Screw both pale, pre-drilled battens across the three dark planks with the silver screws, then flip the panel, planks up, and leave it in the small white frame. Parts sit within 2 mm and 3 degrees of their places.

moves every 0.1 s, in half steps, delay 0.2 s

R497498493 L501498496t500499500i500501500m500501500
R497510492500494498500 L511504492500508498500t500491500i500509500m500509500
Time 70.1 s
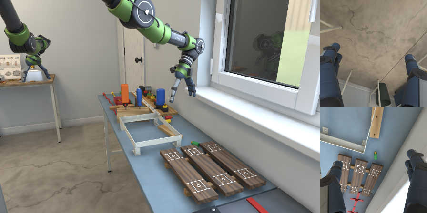C519 R524574504500600500571500570126t500425646i512574647m488574647e478487460 L298574613500600500429500430126t500575645i512426647m488426647e328515541

R496528487501486494500 L529514484501522496500t500488500i500512500m500512500
R479550475493472493500 L551522467501542496500t500489500i500511500m500511500
R459568462479458491500 L573526444500562498500t500489500i500511500m500511500
R452574453469444488500 L584524423500576500500t500489500i500511500m500511500
R457572447464434483500 L586522409500584500500t500489500i500511500m500511500
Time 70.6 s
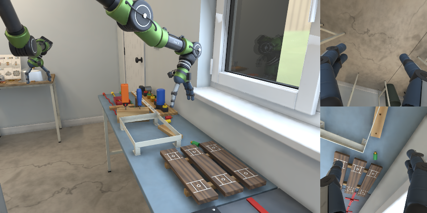C519 R522582500504600495560501580126t500425646i512574647m488574647e474492461 L306578608502600499415501448104t500561646i512440647m488440647e332522532

R483560447470430482500 L585518403502586500500t500489500i500511500m500511500
R515544450480432481500 L585518399502586500500t500489500i500511500m500511500
R546522450494440483500 L585518403504584501500t500489500i500511500m500511500
R561502444508450487500 L583518413502580498500t500500499i500501500m500501500
R568484435518458488500 L578518420503574496500t500489498i500509499m500509499
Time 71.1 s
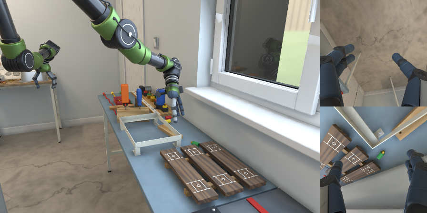C519 R520595491522596482518514597126t500425646i512574647m488574647e462505458 L324582590501600499400501506074t500546646i512455647m488455647e340533506

R564468422524462489500 L569516427500568498500t500495500i500505500m500505500
R559454411526462490500 L559512430500564498500
R553440396530454486500 L545504440502554500500
R549430384533446479500 L531498450502542502500
R535436384530438472500 L517496468502528502500
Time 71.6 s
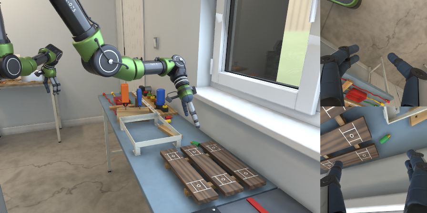C519 R536588472532594510481496598126t500425646i512574647m488574647e448527429 L341586571501600499422501562058t500538646i512463647m488463647e339535475

R521454398523434467500 L507496483
R507470422513442467500
R496480445500458472500
R493488467495476481500
hold
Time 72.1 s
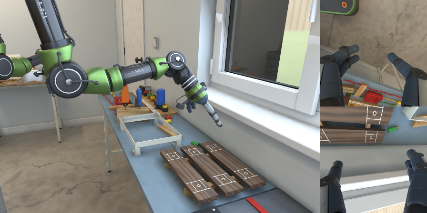C519 R541578452539583541438491578126t500425646i512574647m488574647e429535409 L343585567500600500430500571058t500538646i512463647m488463647e337535470

R497498495
hold
hold
hold
hold
hold
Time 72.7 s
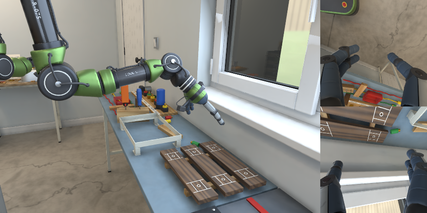C519 R540577450540582541434495575126t500425646i512574647m488574647e426535408 L343585567500600500430500571058t500538646i512463647m488463647e337535470

R496498497
hold
hold
L496498497
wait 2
B503503496
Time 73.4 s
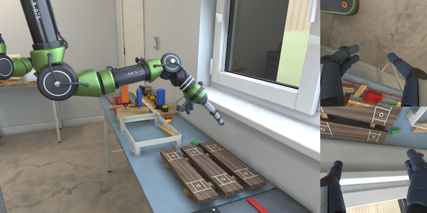C519 R540577450540582541434495575126t500425646i512574647m488574647e426535408 L343585567500600500430500571058t500538646i512463647m488463647e337535470

B511508488
L500502502 B522516477
B532523467
B540529459
B546533453
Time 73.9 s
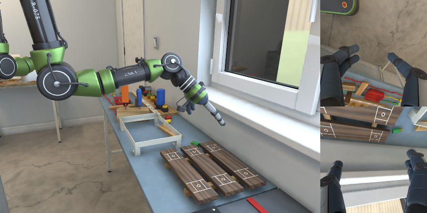C519 R541577448542582540437494578126t500425646i512574647m488574647e426535411 L349585572500600501432500574058t500538646i512463647m488463647e340535477

B550535448
B552536446
R501500496 B552536446
B549534449
B543530454
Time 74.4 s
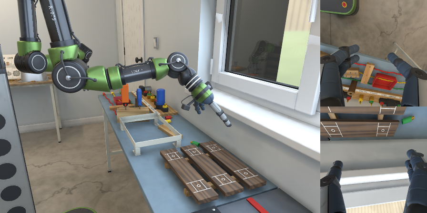C519 R550577447549582530454495589126t500425646i512574647m488574647e430535435 L386586607500600500448500586058t500538646i512463647m488463647e360535518

B536526461
B528520470
B519514480
B509506491
hold
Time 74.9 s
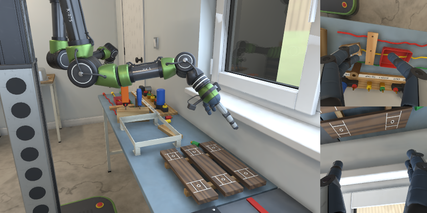C519 R556577444552582522468495594126t500425646i512574647m488574647e434535448 L418586627500600500462500592058t500538646i512463647m488463647e376535539

hold
hold
hold
hold
hold
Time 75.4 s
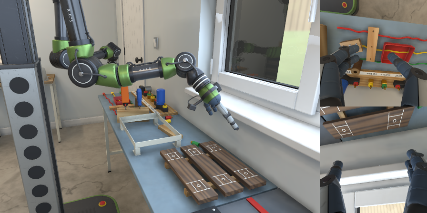C519 R555577442553582522468495595126t500425646i512574647m488574647e434535448 L419585626500600500463500593058t500538646i512463647m488463647e377535540

hold
hold
hold
hold
hold
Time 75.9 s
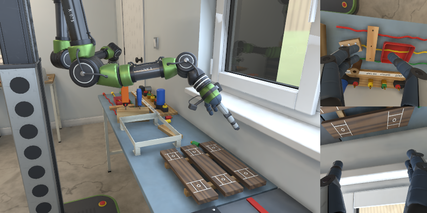C519 R556577443553582522468495595126t500425646i512574647m488574647e435535448 L420586627500600500463500593058t500538646i512463647m488463647e377535540

hold
R498506500e500508500 L498506500e500508500
R498520500e500522500 L498522500e500522500
R498538500e500538500 L498540500e500538500
R498554500e500546500 L498554500e500546500
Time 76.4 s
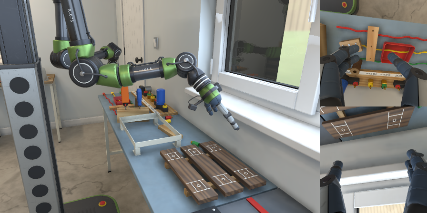C519 R556578443553582522468495595126t500425646i512574647m488574647e435536448 L420586627500600500463500593058t500538646i512463647m488463647e377535540

R498556500e500548500 L498556500e500548500
R498554500e500548500 L498554500e500548500
R498546500e500548500 L498548500e500548500
R498542500e500548500 L498544498e500548500
R498530500e502546500 L498532498e500548500
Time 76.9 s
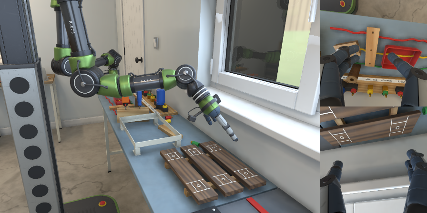C519 R556590443553582522468495595126t500425646i512574647m488574647e435547448 L420598627500600500463500593058t500538646i512463647m488463647e377547540

R498516500
hold
hold
hold
hold
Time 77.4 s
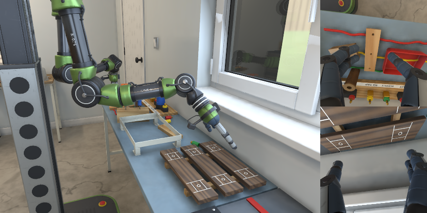C519 R556595443553582522468495595126t500425646i512574647m488574647e435553448 L420603627500600500463500593058t500538646i512463647m488463647e377553540

R514510502 L496512501498500500500
R529522506 L492524499498498502500
R545536510500498498500 L487526494495498503500
R553546512499498494500 L484524488495498503500
R559550514 L493536491498500500500
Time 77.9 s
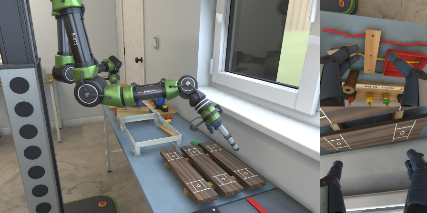C519 R561599444553582522468495595126t500425646i512574647m488574647e439553448 L418607626499600499462501592058t500538646i512463647m488463647e377553540

R562546519500500500500 L507554497502502498500
R552538518502502502500 L514558500505504497500
R538532514501502504500 L514548502
R519532507500502502500 L508528501502502498500
R506526503 L502512500
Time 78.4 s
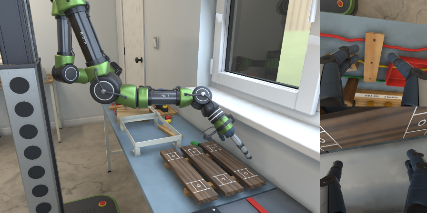C519 R573609448553582522468495595126t500425646i512574647m488574647e452550449 L420617626499600499463501593058t500538646i512463647m488463647e376553540

R498518502
hold
hold
hold
R510512503
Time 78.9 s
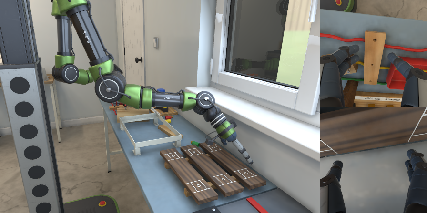C519 R574613448553582522469495595126t500425646i512574647m488574647e454549449 L420619626500600500464500593058t500538646i512463647m488463647e377553540

R519526507
R517532507
R508530503
R490522497
R475510490
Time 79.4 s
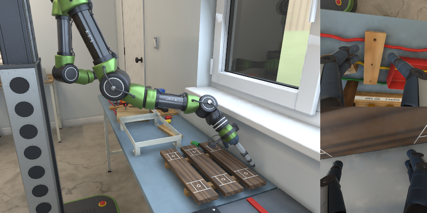C519 R577618449553582522469495595126t500425646i512574647m488574647e459548450 L420619626500600500464500593058t500538646i512463647m488463647e377553540

R464502485
R458500484
R458500484
R460500484
R464500487
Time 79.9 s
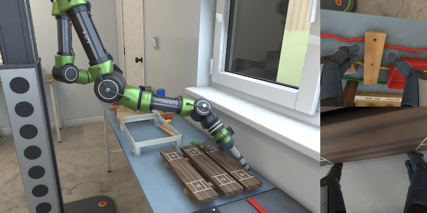C519 R570620447553582522469495595126t500425646i512574647m488574647e452550449 L420619626500600500464500593058t500538646i512463647m488463647e377553540

R467500487
R473500490
R477500491
R485500494
hold
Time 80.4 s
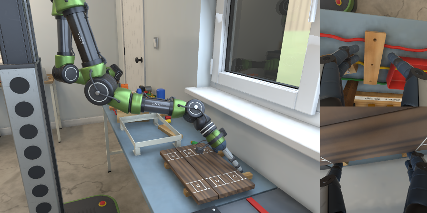C519 R564620444553582522469495595126t500425646i512574647m488574647e446552448 L420619626500600500464500593058t500538646i512463647m488463647e377553540

Rt500499500
hold
Ri500501500
R498498500t500504500i500496500m500496500
R500486500t500512500i500488500m500488500
R504472503
R508462503t500510499i500489499m500489499
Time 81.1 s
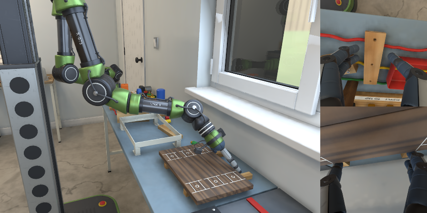C519 R563620444553582522469495595126t500427646i512572647m488571647e444552448 L420619626500600500464500593058t500538646i512463647m488463647e377553540

R509458507t500510499i500489499m500489499
R505464523499500504500t500511500i500488500m500489500
R498472542499500508500t500512500i500487500m500488500
R486482571496500514500t500512500i500487500m500487500
R474490597493498517500t500511500i500488500m500488500
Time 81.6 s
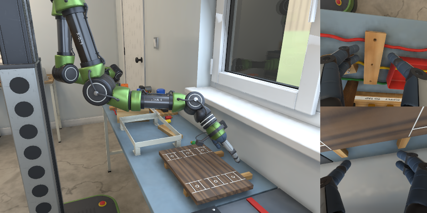C519 R564612447551583521469495595087t500447646i512551646m488551647e445552449 L420619626500600500464500593058t500538646i512463647m488463647e377553540

R458494621491496521500t500511500i500495500m500495500
R447496634486494524500t500505500i500495500m500495500
R435496640486492524500t500505500i500496500m500496500
R430496639486492524500t500507499i500493500m500493500
R426498637488492525500t500522495i500483497m500483497
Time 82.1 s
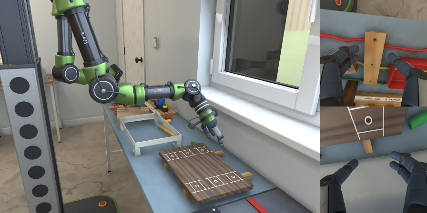C519 R554611474536592515467498594063t500460646i512539646m488539646e447551455 L420619626500600500464500593058t500538646i512463647m488463647e377553540

R424498635490492527500t500507499i500495500m500495500
R419502630492494529500t500495501i500504501m500504501
R415504627492496531500
R413506617490498531500
R412506605490500527500i500502500m500502500
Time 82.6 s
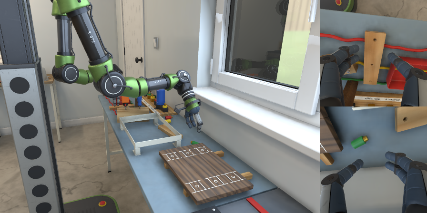C519 R536611504516598508463499593053t500465645i512535647m488535647e451549466 L420619626500600500464500593058t500538646i512463647m488463647e377553540

R421510584491502523500
R437516560492502517500t500499500
R461524535
R480530515497500506500
R493524503
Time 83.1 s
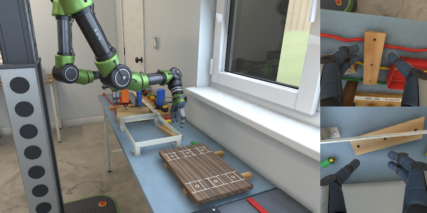C519 R520614522501600500464500593058t500462645i512537647m488537647e454545477 L420619626500600499464500593058t500538646i512463647m488463647e377553540

hold
R500502498
hold
hold
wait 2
R501498496
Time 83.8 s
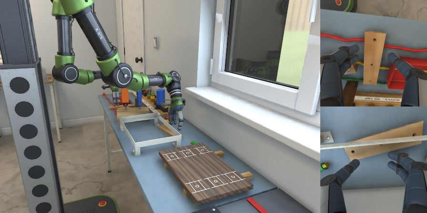C519 R519617523500600500464500593058t500462645i512537647m488537647e454544479 L420619626500600499464500593058t500538646i512463647m488463647e377553540

hold
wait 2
R490512497
R485524494
R481532493
R485528494
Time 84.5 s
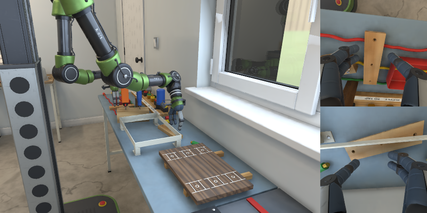C519 R519619523500600500464500593058t500462645i512537647m488537647e454544478 L420619626500600499464500593058t500538646i512463647m488463647e377553540

R491518495
R498508498502500498500
R510506501503500496500
R525506508505500493500
R538506514506500489500
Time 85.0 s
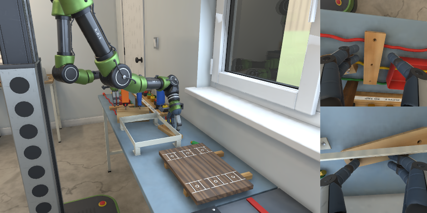C519 R517622522500600500464500593058t500462645i512537646m488537647e453545478 L420619626500600499464500593058t500538646i512463647m488463647e377553540

R544506514508500489500
R544506514508500487500i500501501
R543506512508500489500
R540498514508500489500
R533496513508500489500
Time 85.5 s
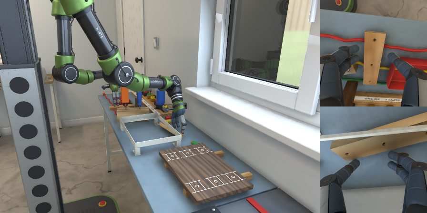C519 R525623525507600504464499593058t500462645i512537647m488537647e456543480 L420619626500600499464500593058t500538646i512463647m488463647e377553540

R519496507
hold
hold
hold
R491484495498500502500
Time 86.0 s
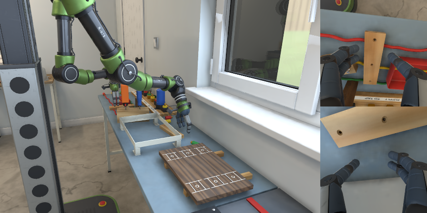C519 R531623528513599508464497593058t500462645i512537647m488537647e459541481 L420619626500600500464500593058t500538646i512463647m488463647e377553540

R478472487497500504500t500508499i500494499m500494499
R459474476495500507500t500503500i500497500m500498500
R446486466495502509500t500511498i500491498m500491498
R445500464495502509500t500498500i500501500m500501500
R452508467495502507500i500501500
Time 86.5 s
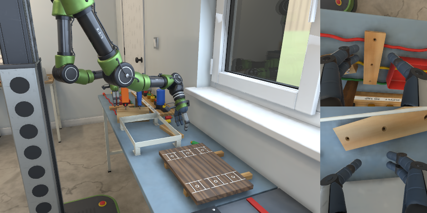C519 R525619524510599506464498593049t500467645i512533647m488533646e454544477 L420619626500600499464500593058t500538646i512463647m488463647e376553540

R469516477t500495501
R484520488
R495516495i500501500
hold
hold
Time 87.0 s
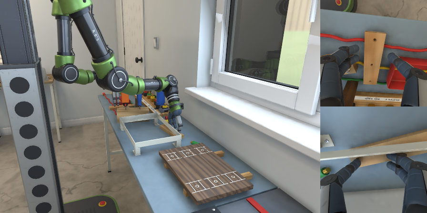C519 R519622520507600504465499594053t500465645i512534646m488534646e450547474 L420619626500600499464500593058t500538646i512463647m488463647e377553540

hold
R504504499i500502501
R510504501
R514504504502500498500
R516504504
R516504504503500496500i500502501
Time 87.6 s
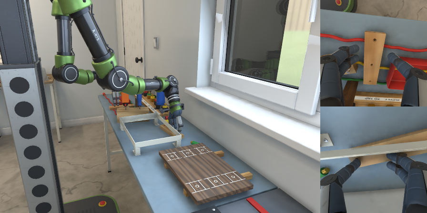C519 R520622520507600504465499594053t500465645i512534646m488534646e451546474 L420619626500600499464500593058t500538646i512463647m488463647e377553540

R514504504t500499501
R508506501 L500498498
R504506499500500498500
hold
R500506498
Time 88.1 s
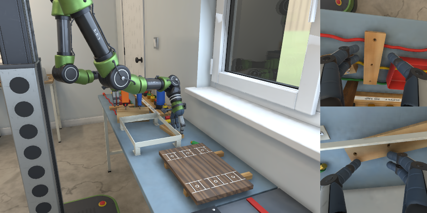C519 R523622521508600505465499594053t500465646i512535647m488534646e453545476 L420619626500600499464500593058t500538646i512463647m488463647e377553540

hold
Rt500495500i500505500m500504500
R500502498t500484500i500515500m500512500
R500496498500498500500t500473499i500527499m500520500
R498492498t500463496i500536497m500526500
R498488500500498502500t500471497i500535495m500523500
R493488503t500488500i500513499
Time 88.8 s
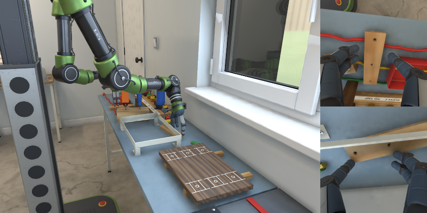C519 R523622521508600505464499593099t500440645i512559647m488553647e453546475 L420619626500600499464500593058t500538646i512463647m488463647e377553540

R491492507498498502500t500501501i500499501
R489496507t500505502i500492503
R489498507
R489498507500500502500i500497501
R489498508t500501500
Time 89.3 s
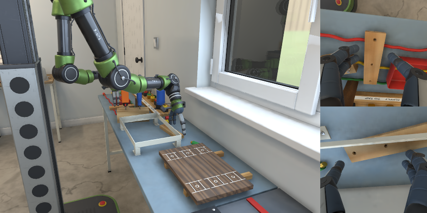C519 R521620522507600503463499593121t500430645i512569646m488567647e452545476 L420619626500600499464500593058t500538646i512463647m488463647e377553540

R489498508500498502500
R489500508
R489500507498498502500
R489500507
R489498507
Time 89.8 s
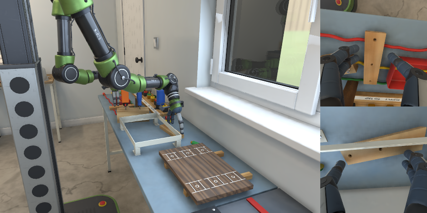C519 R519620525505600503462499593120t500431645i512568647m488567647e452545477 L420619626500600499464500593058t500538646i512463647m488463647e377553540

R487500506500500502500
R487500506500498502500
R489502507500498502500
R491504505
R493506503500500502500
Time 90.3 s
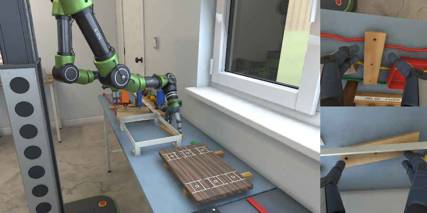C519 R516621526504600502462500592120t500431645i512568647m488567647e452545478 L420619626500600499464500593058t500538646i512463647m488463647e377553540

R496508499
R498506500
R498506498
R498504498
hold
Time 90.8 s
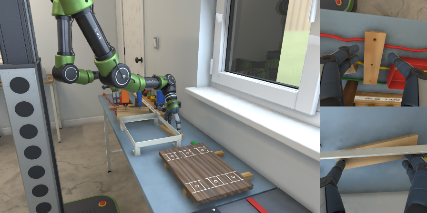C519 R515622527503600502461500592120t500431645i512568647m488567647e452544479 L420619626500600499464500593058t500538646i512463647m488463647e377553540

hold
hold
R500502498
R500504498502500500500
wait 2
R500504498
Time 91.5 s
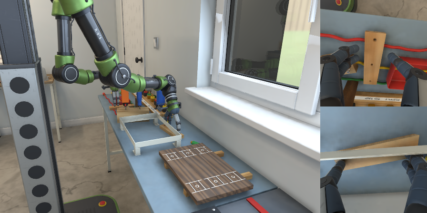C519 R515623527503600502461499592120t500431645i512568646m488567647e452544479 L420619626500600499464500593058t500538646i512463647m488463647e377553540

R504502501
R512502504503500496500
R521502507503500494500
R525502508503500494500t500500501
R527502508503500494500i500498501
R527502510505500495500t500501501
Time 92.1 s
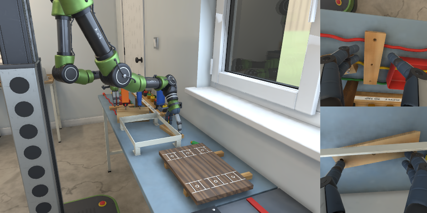C519 R518623528505600503461499592121t500430645i512569646m488567647e454543480 L420619626500600499464500593058t500538646i512463647m488463647e377553540

R527502510505500493500t500502501i500497501
R527502510t500503501i500499500
R527502508505500495500t500503501
R527498508505500495500i500501500
R523496507503500494500t500500499
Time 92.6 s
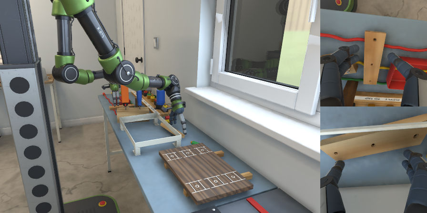C519 R524623530509599505461499592120t500430646i512567647m488567647e457542483 L420619626500600499464500593058t500538646i512463647m488463647e377553540

R514498504503500496500i500501500
hold
hold
hold
Rm500501500
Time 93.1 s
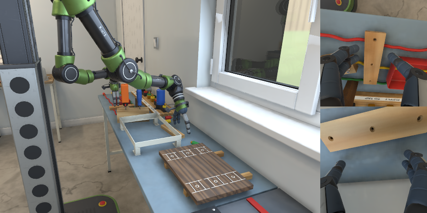C519 R528623532512599508461497592120t500431645i512568647m488567647e459540484 L420619626500600499464500593058t500538646i512463647m488463647e376553540

Rt500494499i500506498m500506498
Rt500483493i500517493m500518493
Rt500473486i500528486m500528486
Rt500472484i500528484m500528484
Rt500481487i500519487m500519487
Rm500510493
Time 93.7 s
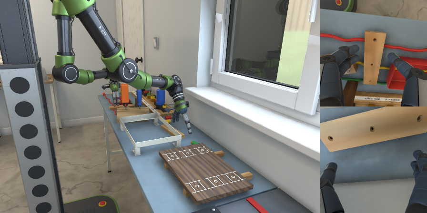C519 R528623532512599508461497592126t500406634i512593636m488593636e459540484 L420619626500600499464500593058t500538646i512463647m488463647e376553540

hold
hold
R490498497497498504500
R479500493495496507500
R467500489490496513500
R458502486489494519500
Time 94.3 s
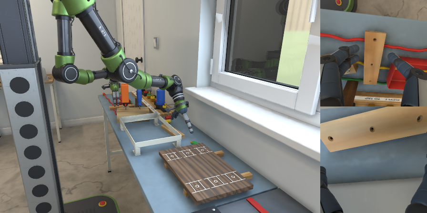C519 R527623532510599507461498592126t500399628i512600630m488603629e459540484 L420619626500600499464500593058t500538646i512463647m488463647e376553540

R456502486489494521500
R460504486489494519500
R467510489492496513500
R475516490495498509500
R483522492
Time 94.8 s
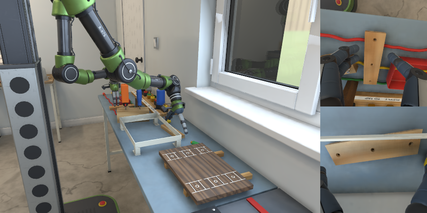C519 R519624529498600499457500590126t500399628i512600630m488603629e458540485 L420619626500600499464500593058t500538646i512463647m488463647e376553540

R489522494
R492520497
R494516497
hold
hold
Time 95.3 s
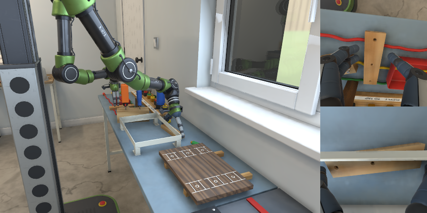C519 R515629528494600497457500590126t500399628i512600630m488603629e458539486 L420619626500600499464500593058t500538646i512463647m488463647e376553540

R498500498
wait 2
R498498498t500505503i500495503m500495503
Rt500513509i500487508m500486508
R496498497t500503503i500487509
Rt500501501i500500501m500502499
